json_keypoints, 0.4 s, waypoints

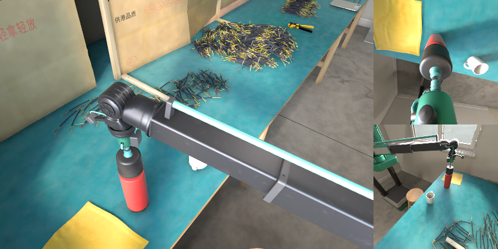R 985 203 273, 0 0 -100, 50 -87 0, 0. Camera 582 483 860, 42 -57 -71, -79 -61 2
{"arm": {"points": [984.2, 202.7, 393.3, 979.6, 211.4, 273.2, 989.6, 194.1, 273.3]}}

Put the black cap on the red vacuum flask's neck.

{"arm": {"points": [984.0, 203.1, 386.8, 979.4, 211.9, 266.8, 989.4, 194.5, 266.8]}}
